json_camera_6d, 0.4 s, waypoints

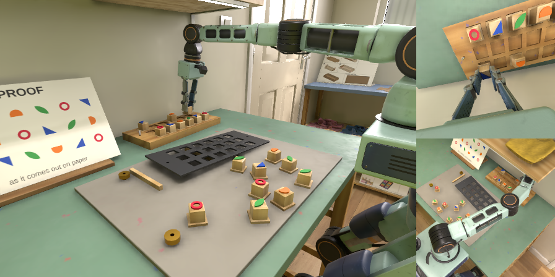R -84 -138 1012, -12 89 44, -63 28 -73, 25. Base. Camera 301, 0 -93 -36
{"arm": {"position": [-0.084, -0.138, 1.012], "rotation": [0.769, 0.366, -0.523, -0.627, 0.277, -0.728], "gripper": 0.025}, "base": [0.000, 0.000, 0.000]}

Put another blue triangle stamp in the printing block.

{"arm": {"position": [-0.085, -0.132, 1.013], "rotation": [0.772, 0.366, -0.520, -0.624, 0.278, -0.731], "gripper": 0.014}, "base": [0.000, 0.001, 0.000]}
